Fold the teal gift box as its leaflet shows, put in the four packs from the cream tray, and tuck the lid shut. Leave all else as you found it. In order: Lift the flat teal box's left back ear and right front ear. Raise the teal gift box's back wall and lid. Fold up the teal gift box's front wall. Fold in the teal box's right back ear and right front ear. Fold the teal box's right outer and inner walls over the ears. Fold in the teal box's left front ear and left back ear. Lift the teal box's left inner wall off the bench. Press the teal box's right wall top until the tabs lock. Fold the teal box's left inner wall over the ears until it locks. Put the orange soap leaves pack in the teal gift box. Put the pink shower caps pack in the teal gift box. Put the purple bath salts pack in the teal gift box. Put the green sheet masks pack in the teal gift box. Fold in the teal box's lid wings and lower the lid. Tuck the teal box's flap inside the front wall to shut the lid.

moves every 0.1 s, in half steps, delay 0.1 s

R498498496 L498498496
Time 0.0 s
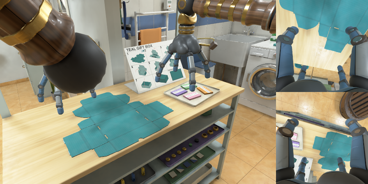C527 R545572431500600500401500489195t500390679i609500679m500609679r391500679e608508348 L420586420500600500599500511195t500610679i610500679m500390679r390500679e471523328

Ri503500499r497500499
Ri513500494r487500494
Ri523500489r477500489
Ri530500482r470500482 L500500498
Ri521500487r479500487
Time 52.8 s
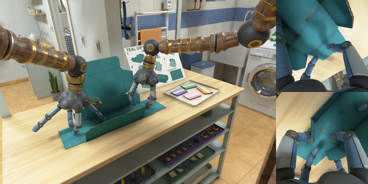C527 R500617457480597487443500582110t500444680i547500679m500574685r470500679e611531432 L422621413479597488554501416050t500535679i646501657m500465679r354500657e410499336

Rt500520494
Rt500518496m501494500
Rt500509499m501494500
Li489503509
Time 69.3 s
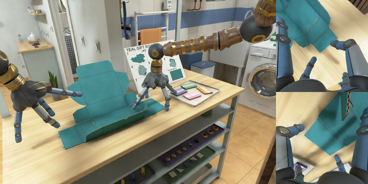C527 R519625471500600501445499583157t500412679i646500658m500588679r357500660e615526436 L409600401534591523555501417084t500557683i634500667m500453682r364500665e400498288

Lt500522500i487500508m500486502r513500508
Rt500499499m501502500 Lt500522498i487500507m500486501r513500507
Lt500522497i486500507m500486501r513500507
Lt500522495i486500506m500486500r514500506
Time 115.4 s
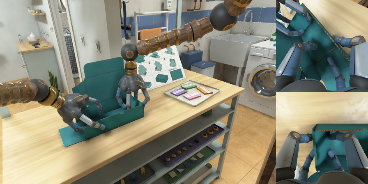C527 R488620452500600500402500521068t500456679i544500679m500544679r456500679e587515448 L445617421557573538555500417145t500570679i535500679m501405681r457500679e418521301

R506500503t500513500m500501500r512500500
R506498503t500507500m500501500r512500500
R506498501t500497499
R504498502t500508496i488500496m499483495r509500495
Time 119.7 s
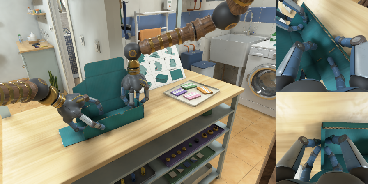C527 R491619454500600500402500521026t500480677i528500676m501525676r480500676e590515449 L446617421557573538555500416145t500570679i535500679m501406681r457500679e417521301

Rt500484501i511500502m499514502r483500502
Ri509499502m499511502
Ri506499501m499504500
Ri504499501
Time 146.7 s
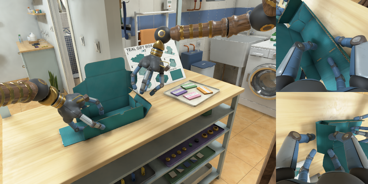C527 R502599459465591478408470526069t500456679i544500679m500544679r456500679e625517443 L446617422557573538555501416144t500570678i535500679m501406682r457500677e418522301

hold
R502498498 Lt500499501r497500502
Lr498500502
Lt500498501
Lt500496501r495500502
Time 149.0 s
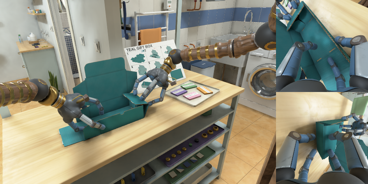C527 R500611457436565460423446535069t500456679i544500679m500544679r456500679e625532426 L446617422557573538555501416144t500570679i535500679m501406682r458500677e418522301

R471492479507500489500
R471490477510500483500
R471490479513500478500
R474492481517500474500
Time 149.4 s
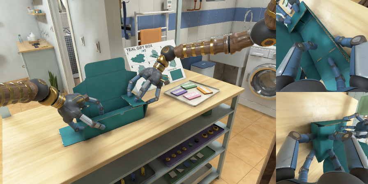C527 R494610453443574464418453532069t500456679i544500679m500544679r455499679e623529430 L446617422557573538555501416144t500570679i535500679m501406682r458500677e418522301

R478494483519500472500
R482498486518500470500r501502500
R487502490520500469500e448466549
R491506489520498469500r502502500
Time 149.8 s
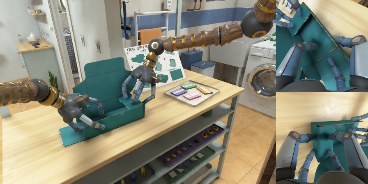C527 R490610451464590477408470526069t500455679i544500679m500544679r455499679e614521442 L446617422557573538555501416145t500571679i535500679m501406682r458500677e418522301

R493510491518498470500r502502500
R493514493518500470500
R495520495519500472500
R498524496517500474500
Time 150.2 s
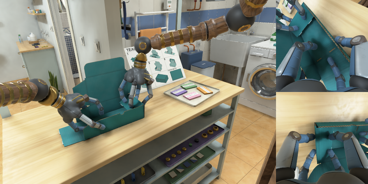C527 R489613450485598490403488523069t500456679i544500679m500544679r456500679e600516448 L446617422557573538555501416145t500571679i535500679m501406681r458500677e418522301

R498530496515500476500
R498530498513500478500 Lt500498500r497500502
R500520498508500487500i501499500
Lt500496501
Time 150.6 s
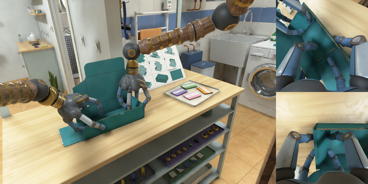C527 R489619450499600499403500523069t500456679i544501679m500544679r456501679e589515449 L445617422557573538555501416146t500571679i535500679m502406682r458500678e417522301

Lt500494501r493499503
Ri500499499r500499500 Lt500493500r491499503
Lt500492499r488500503
Rm500499499
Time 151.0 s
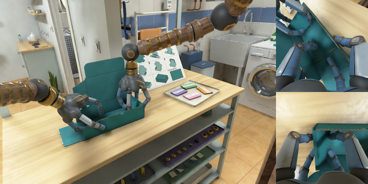C527 R489619450500600499403500523069t500456679i545500678m500545679r456500679e588515449 L446617421557573538555500416145t500570679i535500679m502405681r458499679e417522301

R502500500i499499500
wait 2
Ri499499500
R504502500t500506500i501500500m500495500r506500500
R506502501t500512500m500490500r512500500
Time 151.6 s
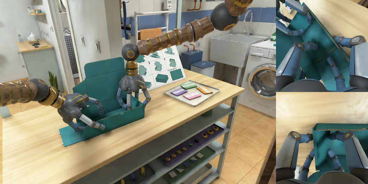C527 R489619450500600499403500523069t500456679i545500679m500544678r456500679e588515449 L446617421557573538555500416145t500570679i535500679m502405681r458499679e417522301

R506500501t500512500m500501500r512500500
R506500501t500509500r509500500
R504500502t500506496i488500496m499487495r511500494e495494505
R504500502t500512492i475500491m499471488r520501488
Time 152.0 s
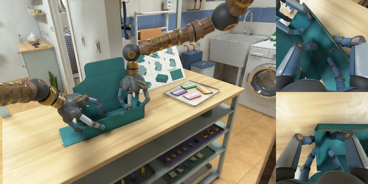C527 R490620451500600499403500522056t500467680i546500679m501543679r466500680e589516449 L446617421557573538555500416145t500570679i535500679m501405681r457499679e417522301

R504500502t500518489i468500486m499463482r527501483
R504500500t500514492i478500490m499477489r522502488 Lt500500499r497501500
R504498498t500512495i488500495m498488496r520502490 Lr495502499
R506498499i491497496m496492498 Lt500498499r493502499
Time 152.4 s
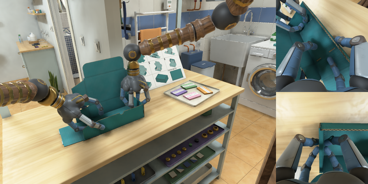C527 R491620452500600500403500522020t500478673i520502669m503518669r479498672e590515449 L445617421558573538554500416146t500571679i535500679m502406681r459500679e417522301

R506500499r517503491 Lt500496500r491501501
R506500499i490495494m494492496 Lt500493500r487501503
R506498501t500509495i489494494m493492496 Lt500492501
R506498501i489493493
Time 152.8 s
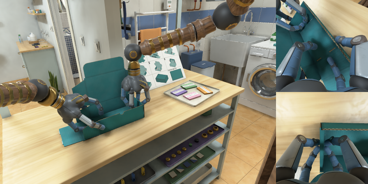C527 R491620452500600499403500522018t500480673i520503670m504518671r482498673e590515449 L445617421558572538554500416145t500572679i535500679m502406682r459500677e418522301

R506498501i489493493
Rt500508496i488495493m496490496r515503492
Ri487495493m496491497r515503493
Lt500498499r495500502
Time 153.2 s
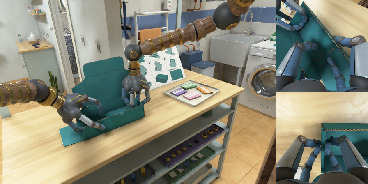C527 R492620452500600499403500523012t500484672i518501669m502516671r485499672e591515449 L446617421558572538554500416145t500571680i535500679m501406682r458500678e418522301

R504498500t500508496i486494491m495491496 Lt500497498
Lt500496498r494500503
Ri485494490r514504491 Lt500494498r492500503
R502500500 Lt500492499r489500503
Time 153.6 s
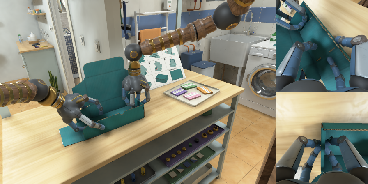C527 R492620452500600500403500523012t500484672i518501670m502516672r485499673e591515449 L445617421557573538555500416145t500572678i535500679m502406682r458500678e417522301

R502504500i485493489 Lt500491500r487500503
R504508500i484493489
R504510500m494492496
R502512500i484493488
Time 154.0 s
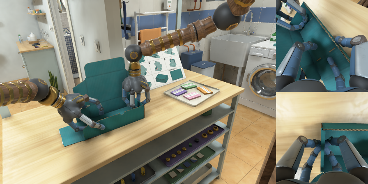C527 R492621452500600500403500523012t500484673i517501670m502516672r485499672e591515449 L446617421557573537554500416145t500571678i535500679m502406682r457500679e417521301

R502514500i484492488r513505492
R504520500m494493497
R504522500t500508495i490499495m499486491r516502489
R502524500
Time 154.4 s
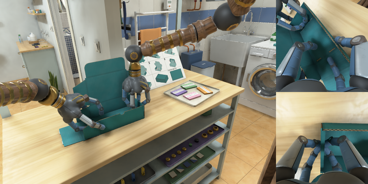C527 R492622452500600499403500523011t500485672i517501669m502515671r486498672e590516448 L446617421557573537554501416145t500570678i535500679m502405682r457499679e417521301

R502524500
hold
Ri491497496m495489493r513504493 Lt500499500r497501500
Lt500499501r496502499
Lr494502499
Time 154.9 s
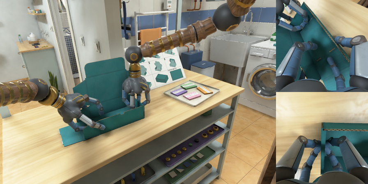C527 R492623453500600499403500522008t500486671i516503669m504514670r488496670e590516448 L446617421557573537554501416146t500571679i535500679m502406682r458500679e417522301

Rt500502499i497497500m496495498r506504497 Lt500496501r491502501
Rt500499501i502497502m495499501r502504500 Lt500494500r488502503
Rt500497502i505497503m495502502r499504501 Lt500492499
Rt500496503i507497504m496504503r496504503
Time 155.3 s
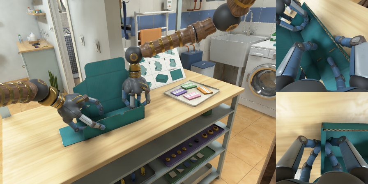C527 R492624453500600499403500522011t500484672i518502670m504515671r488496671e590516448 L446617421558573538554500416145t500571680i535500679m502406682r458500677e418522301

R502504498t500496503i506499504m497505503r496503503
R502498500t500497502i506499503m498505503r496503503 Lt500498499r496500502
R502496500t500499501i502500502m498502502r499502502 Lt500497499
R502496500r499502501 Lt500496499r494499502
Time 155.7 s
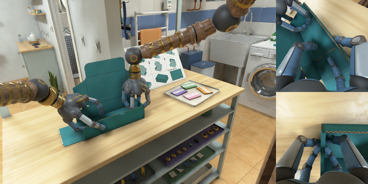C527 R492624452500600499403500522021t500480675i525500675m502520674r483499674e590517448 L445617421557573538554500416146t500572679i535500679m502406682r458500678e417522301

Rt500500501i500500501 Lt500493499r492499503
Lt500492499r490499503
Lt500491500r488499503
Rt500501500m499500501r500501501
hold
